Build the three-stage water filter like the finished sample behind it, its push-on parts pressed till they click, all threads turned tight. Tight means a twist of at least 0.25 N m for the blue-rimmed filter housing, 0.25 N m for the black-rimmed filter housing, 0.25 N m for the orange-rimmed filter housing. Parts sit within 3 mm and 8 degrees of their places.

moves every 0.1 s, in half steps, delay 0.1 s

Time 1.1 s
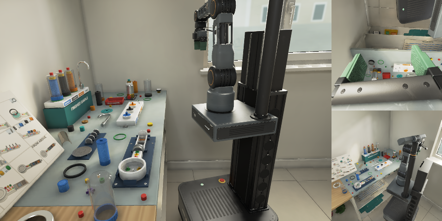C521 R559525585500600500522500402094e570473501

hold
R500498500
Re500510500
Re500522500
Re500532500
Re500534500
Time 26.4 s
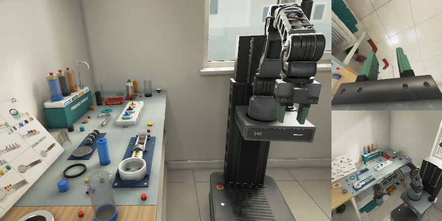C521 R591563378500600500595500470040e615490455

hold
B500500500
B502500497
B505500490
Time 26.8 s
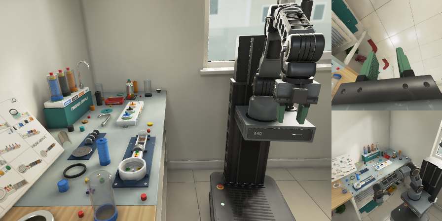C521 R590563378500600500595500470040e615490456

B509500481
B513500472
R497500501 B516499464
B519499457
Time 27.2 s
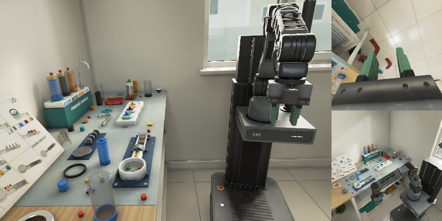C521 R583563376500600500594500465040e613490453

B523499451
B527499446
B529498439
B531498433
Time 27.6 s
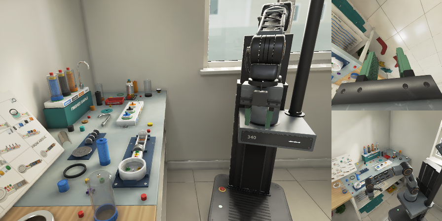C521 R563563374500600500587500451040e604489446

B534498428
R498500499 B537497424
B538497420
B539497417
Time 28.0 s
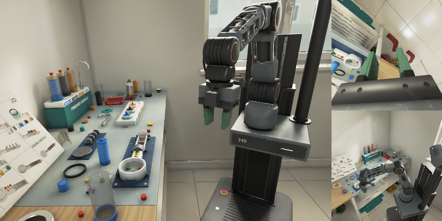C521 R534563376500600500575500434040e591490438

R499500502 B540497417
B541496413
B542496412
B542496412
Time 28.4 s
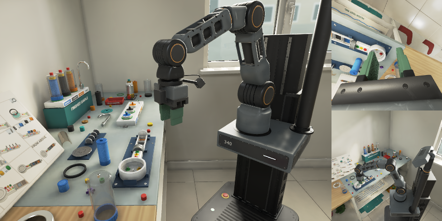C521 R502563387500600500557500418040e572490433

B542496415
B541496416
B540496418
B539497421
